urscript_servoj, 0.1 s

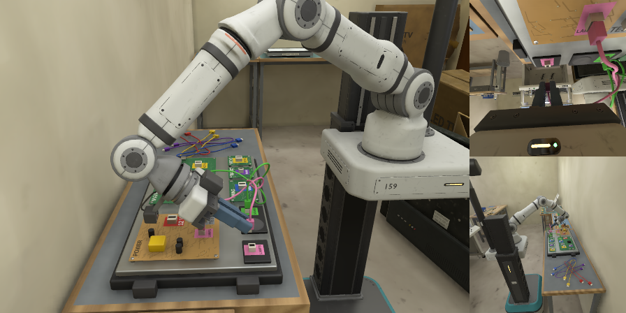R joints 63 57 74 22 98 20, 359 -410 106, 1 80 -60, -100 1 -1, 9. Torso joints 551. Base. Camera 873 -448 468, -91 4 -41, 5 100 -1
servoj([1.1048, 0.9948, 1.2997, 0.3849, 1.7059, 0.3471])
rq_move(234)
set_torso([0.551])
set_base([0.000, 0.000, 0.0000])

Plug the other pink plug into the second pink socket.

servoj([1.1051, 0.9879, 1.3121, 0.3886, 1.6988, 0.3399])
rq_move(255)
set_base([0.000, 0.000, -0.0001])
